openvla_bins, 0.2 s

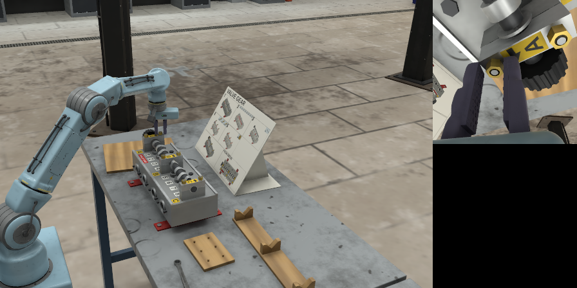R -219 -49 1797, -2 91 42, -99 2 -11, 20. Base. Camera 922, 1 -90 -43

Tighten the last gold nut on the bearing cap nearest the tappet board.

129 130 125 130 57 93 72 128 128 128
